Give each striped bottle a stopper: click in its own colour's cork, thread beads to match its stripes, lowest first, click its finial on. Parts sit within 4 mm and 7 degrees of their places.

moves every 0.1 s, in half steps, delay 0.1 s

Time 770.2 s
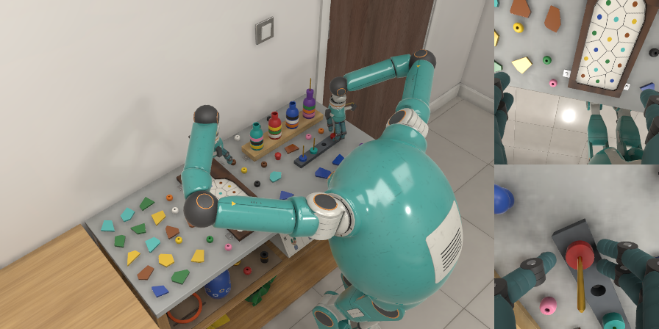C546 R573850632500600501534500406040t500471645i512528646m488528646e643767630 L460796532501600500566500575126t500575645i512426647m488426647e458750458

hold
R500500500498502501500t500503500i500497500m500496500
Ri500496500m500495500
Rt500504500i500496500
Rt500503501i500496500m500495500
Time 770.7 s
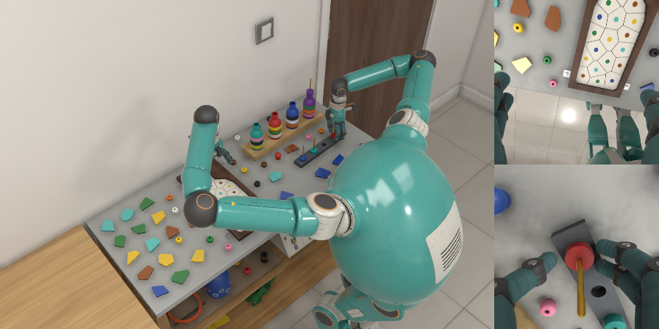C546 R573850631500600500533500406036t500472645i512526646m488525646e643767630 L460796532501600500566500575126t500575645i512426647m488426647e458750458

Rt500503501i500496500m500495500
Rt500504500i500496500m500495500
Rt500505500i500496500m500495500
Rt500505500i500496500m500499500
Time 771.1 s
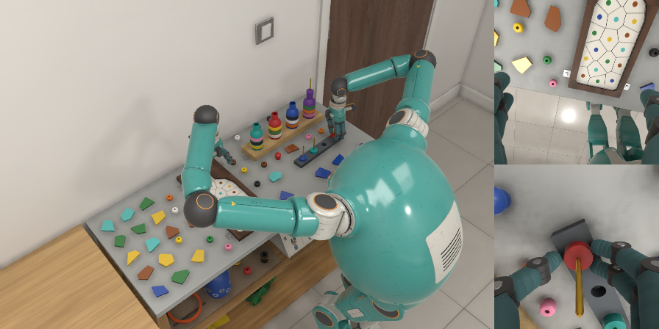C546 R573850631500600500533500406026t500477645i512521646m488520647e644767630 L460796532501600500566500575126t500575645i512426647m488426647e458750458

Rt500505500i500496500m500501500
Rt500499500i500496501
R500500498t500504499i500498500m500495499
Rt500510496i500493497m500490497
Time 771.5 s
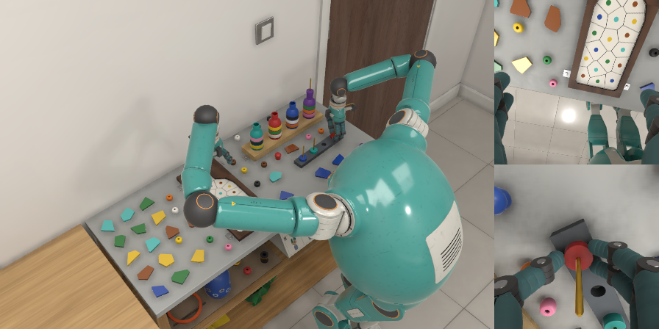C546 R573850631500600500533500406024t500479646i512519647m488521647e644767630 L460796532501600500566500575126t500575645i512426647m488426647e458750458

Rt500513495i500493496m500490497
Ri500493497
R500496500t500512496i500492497m500490497
R500490500
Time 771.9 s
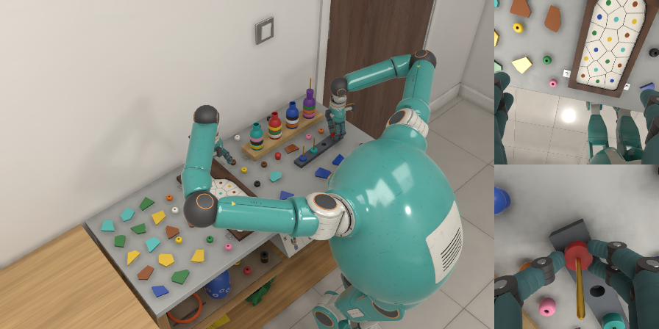C546 R573850631500600500533500406021t500481645i512518646m488519646e644767630 L460796532501600500566500575126t500575645i512426647m488426647e458750458

R500474500
R498454501
R485436501
R469430501e483484504
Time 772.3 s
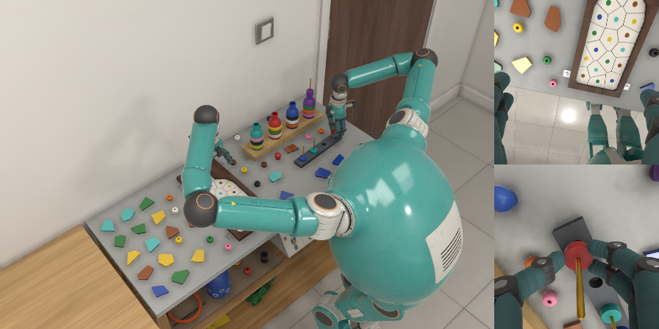C546 R573844631500600500533500406021t500481645i512518646m488519647e644765629 L460796532501600500566500575126t500575645i512426647m488426647e458750458

R443434505
R419442506
R408450505
R404452507
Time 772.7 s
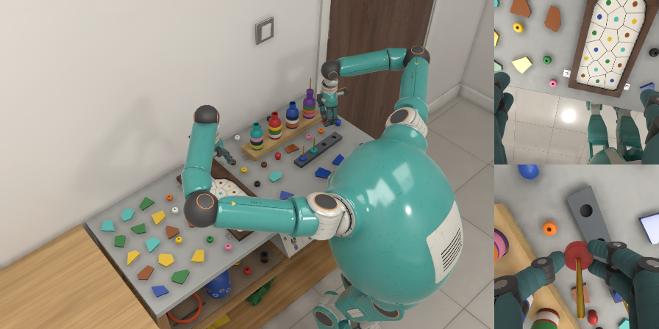C546 R558829632500600500533500406021t500481645i512518646m488519647e630766634 L460796532501600500566500575126t500575645i512426647m488426647e458750458

R404452507
R404452507
R404452507
R404454507e401488493
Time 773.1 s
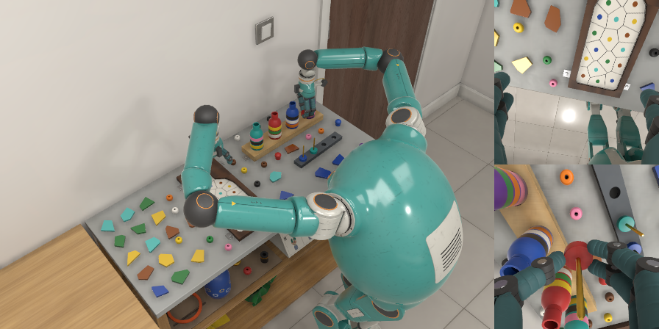C546 R537818634500600500533500406021t500481645i512518646m488519647e608769636 L460796532501600500566500575126t500575645i512426647m488426647e458750458

R406454507500500500500
R412454508
R429464506t500512496i500491498m500489497
R452476503t500513495i500490497
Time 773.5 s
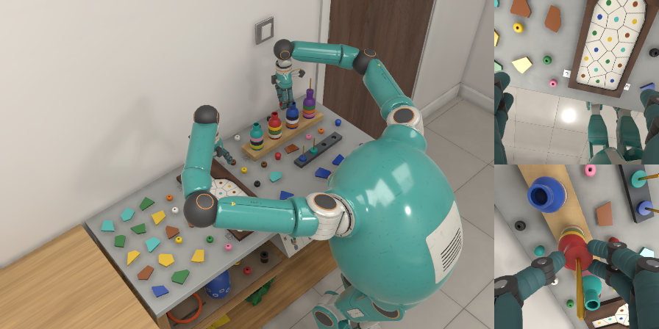C546 R519809635500600499533499406021t500481645i512518646m488519647e592766633 L460796532501600500566500575126t500575645i512426647m488426647e458751458

R477488503t500514495m500488496
R494496501
R500500500
hold
